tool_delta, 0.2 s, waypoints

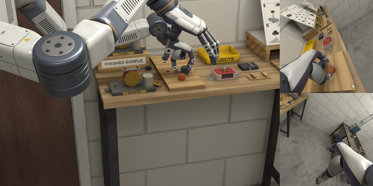R 116 415 997, 0 100 0, 100 0 -9, 96, tips 15 -12 123, 21 106 124, 4 106 125, -13 107 122, -28 104 102. L 153 694 1544, 0 100 0, -89 0 -46, 38, tips 15 -22 124, 23 -75 125, 6 -75 125, -10 -40 65, -21 -39 59. Base. Camera 757, -1 46 89, 100 2 0

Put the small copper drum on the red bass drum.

R500500500t500500500 L501501523500500501498t500503501i500499501m500500501r500500501l500500501 B500500500
